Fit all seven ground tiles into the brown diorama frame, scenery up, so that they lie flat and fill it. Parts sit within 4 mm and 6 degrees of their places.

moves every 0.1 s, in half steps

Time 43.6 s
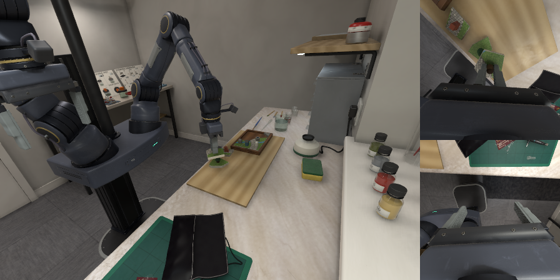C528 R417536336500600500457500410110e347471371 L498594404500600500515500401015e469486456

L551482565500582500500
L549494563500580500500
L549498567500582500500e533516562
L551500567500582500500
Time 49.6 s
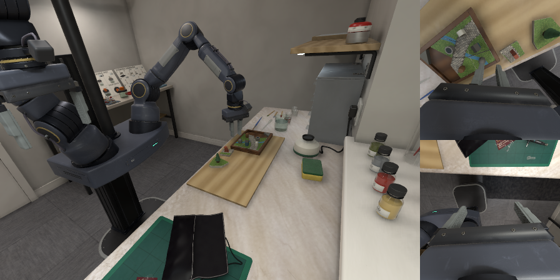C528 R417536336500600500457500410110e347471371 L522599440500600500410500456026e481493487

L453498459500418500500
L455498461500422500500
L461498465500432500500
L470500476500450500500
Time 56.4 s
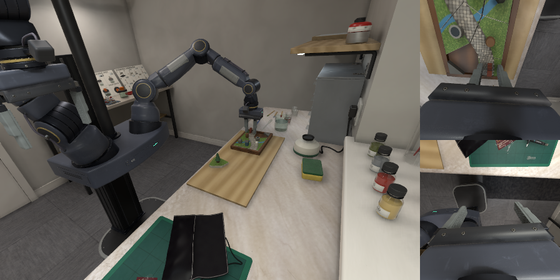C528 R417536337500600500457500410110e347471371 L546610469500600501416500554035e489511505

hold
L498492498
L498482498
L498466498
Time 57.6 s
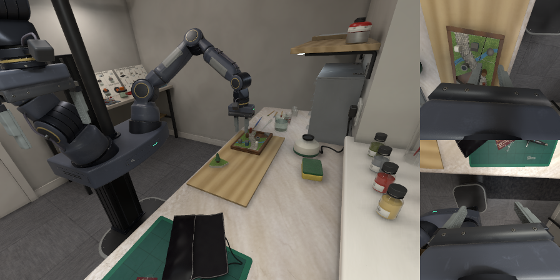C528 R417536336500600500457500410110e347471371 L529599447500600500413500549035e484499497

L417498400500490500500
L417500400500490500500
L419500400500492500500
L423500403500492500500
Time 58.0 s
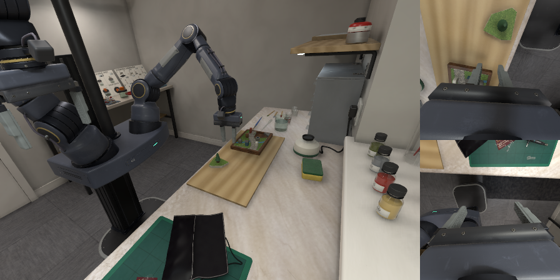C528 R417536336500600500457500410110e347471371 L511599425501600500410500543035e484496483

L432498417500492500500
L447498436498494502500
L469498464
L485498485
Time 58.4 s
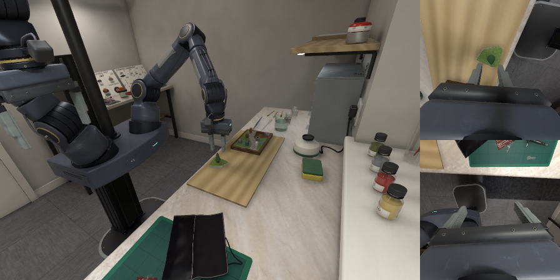C528 R417536336500600500457500410110e347471371 L500599411500600500408500539035e483496473

hold
hold
L500500502
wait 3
L500498502
hold
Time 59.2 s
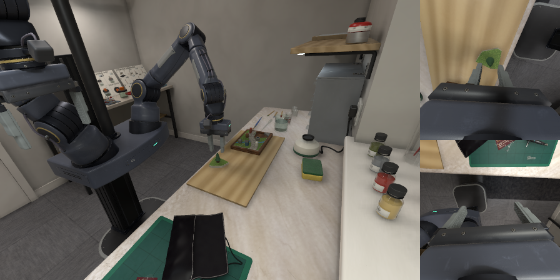C528 R417536336500600500457500410110e347471371 L500599410500600500408500539035e482496472

hold
L500512502
L498526504
L498538504e515522491
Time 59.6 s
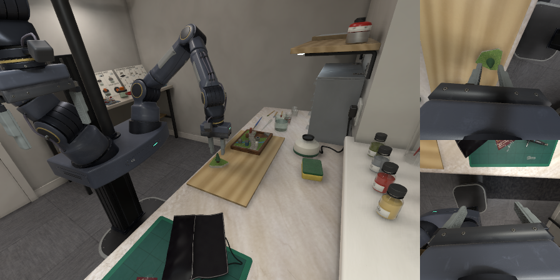C528 R417536336500600500457500410110e347471371 L500603410500600500408500539035e483497471

L498542502e517526487
L498540502e515524485
L498530502e509518487
L500520502500500498500e507512491
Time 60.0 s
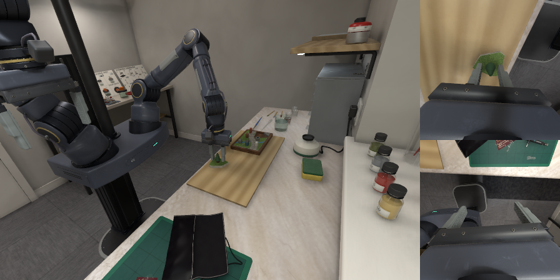C528 R417536336500600500457500410110e347471371 L500611410500600500408500539035e486501469

L498510500
L498504500
hold
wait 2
L498498502500500500464
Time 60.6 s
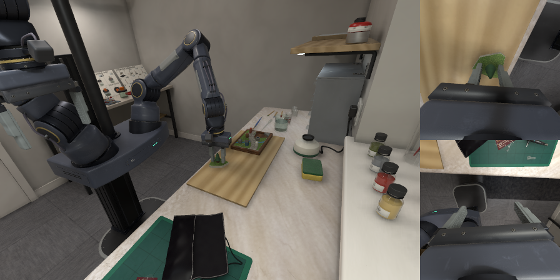C528 R417536336500600500457500410110e347471371 L500612410500600500408500539035e487502468

hold
hold
hold
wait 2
L500496502
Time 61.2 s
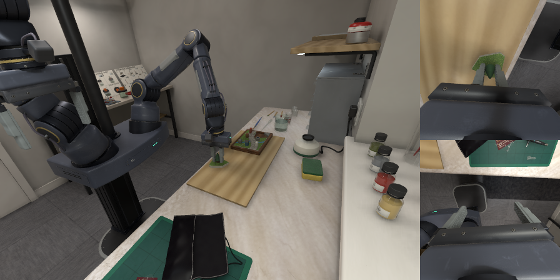C528 R417536336500600500457500410110e347471371 L500612410500600500408500539022e487502468

L500494502500498500500
L509484507500490500500
L522472521500478500500
L541460539500460500500
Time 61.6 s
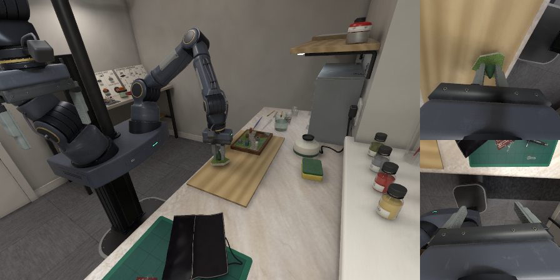C528 R417536336500600500457500410110e347471371 L502609412500600500405500531022e486500470

L562452558500440500500
L575452567500426500500
L579460570500422502500
L581468572500420500500
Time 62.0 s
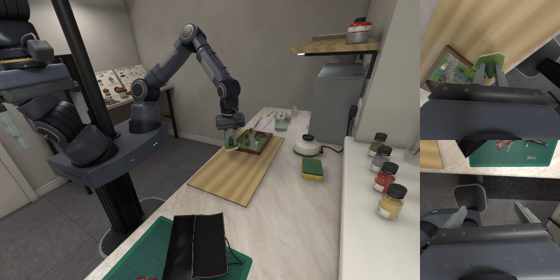C528 R417536336500600500457500410110e347471371 L515600423500600500401500488022e483495480

L582480574500420500500
L582490574500418500500
L584496574500416498500
L579500572502420498500
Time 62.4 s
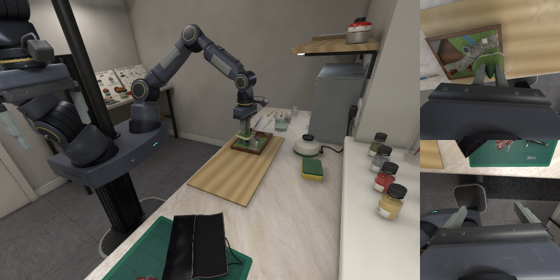C528 R417536336500600500457500410110e347471371 L535597441500600500432500427022e484496484

L581500572502422500500e521532511
L575508567500426500500
L569524563500432498500
L549534545500450498500
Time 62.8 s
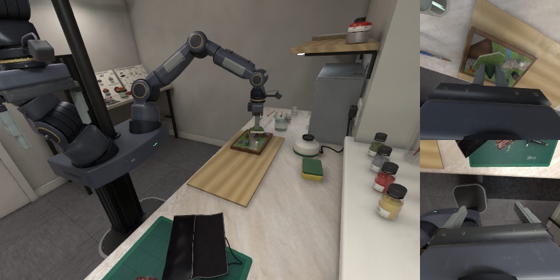C528 R417536336500600500457500410110e347471371 L550598454499600500475500403022e489504485

L530538528500470500500
L513530511500486500500
L502512504
L498500500500500498500
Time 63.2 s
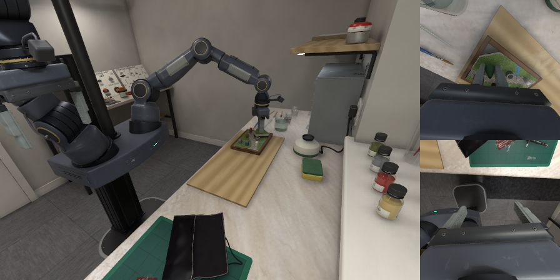C528 R417536336500600500457500410110e347471371 L556605460499600500496500400022e492510485

L498498500
hold
L498500500
L496504498
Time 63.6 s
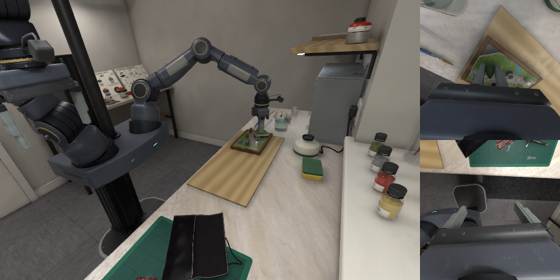C528 R417536336500600500457500410110e347471371 L556606460500600500495500400022e492509485

L494508498
L496510498
L498508500
L498510502
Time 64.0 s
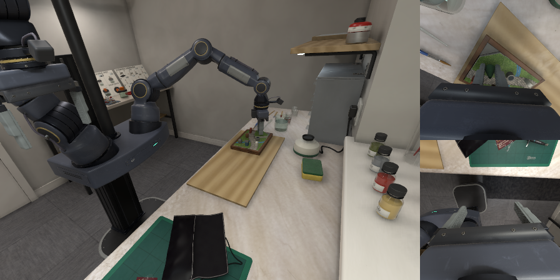C528 R417536336500600500457500410110e347471371 L556608459500600500495500400022e493510485

L498510502
L498510500
L500506500
hold
hold
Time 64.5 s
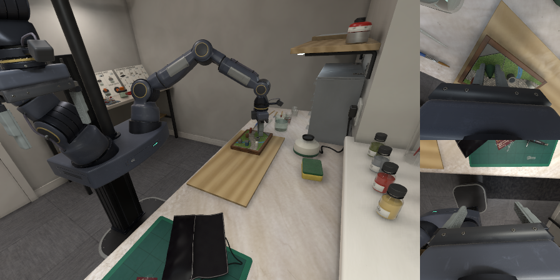C528 R417536336500600500457500410110e347471371 L556610459500600500495500400022e493511485

L498502500500502500518
hold
hold
hold
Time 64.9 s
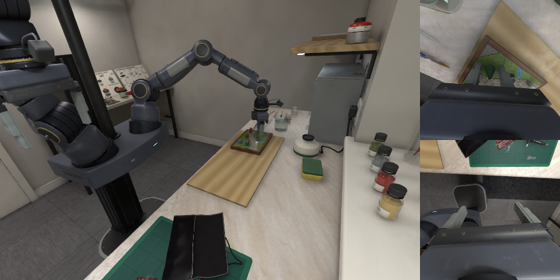C528 R417536336500600500457500410110e347471371 L556610459500600500495500400040e493512485

L498496500
L498486500
L498472500
L498440500
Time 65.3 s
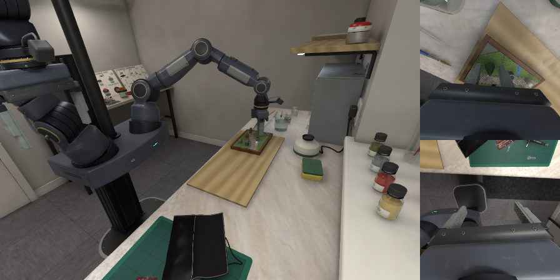C528 R417536336500600500457500410110e347471371 L556606459500600500494500400040e493510485

L498408500
L490384495
L481374487
L462386477
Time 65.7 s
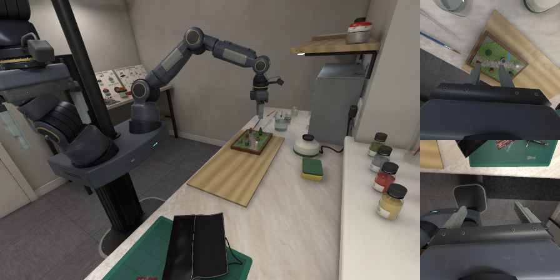C528 R417536337500600500457500410110e347471371 L553582457500600500494500400040e486499486

L452402467500498500500
L456438471
L473470484500500500500
L487488493
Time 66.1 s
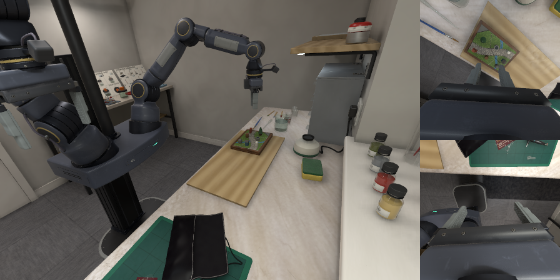C528 R417536336500600500457500410110e347471371 L546571452501600500495500400040e478490485

hold
hold
hold
hold
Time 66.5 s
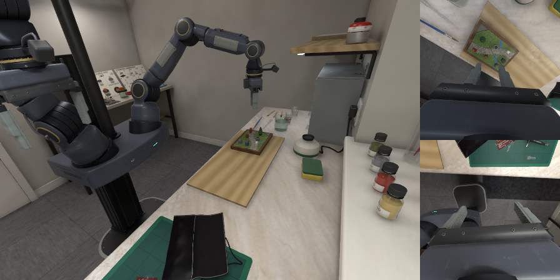C528 R417536336500600500457500410110e347471371 L545570452500600500495500400040e478489485

hold
hold
hold
hold
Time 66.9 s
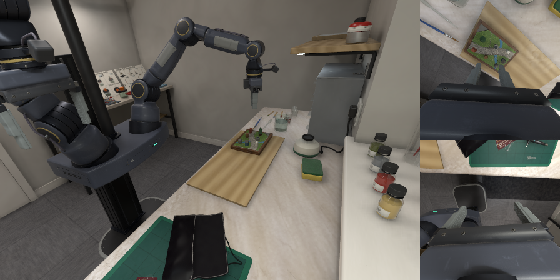C528 R417536336500600500457500410110e347471371 L545570452500600500495500400040e478489485

done
